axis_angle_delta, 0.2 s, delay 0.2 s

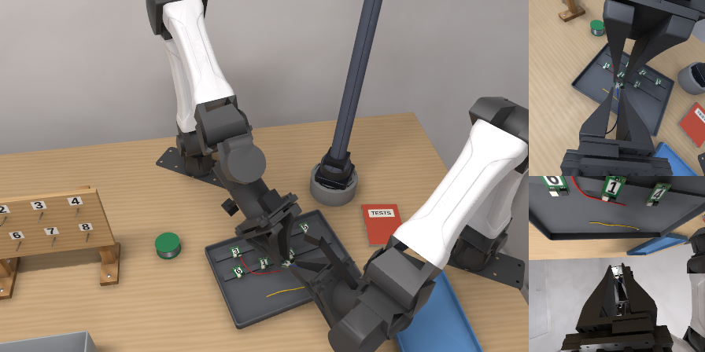R 273 -10 91, 26 73 -63, -94 33 -1, 17. L 292 28 115, -27 -74 -61, -94 34 0, 13. Camera 732 169 795, -64 -29 -71, -41 91 0

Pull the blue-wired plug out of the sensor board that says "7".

right position: 0.0 0.0 0.0; rotation: -0.78 0.51 0.37 0.1; gripper: 0.7
left position: -0.1 -0.2 -0.3; rotation: -0.79 -0.38 0.49 1.0; gripper: 1.3
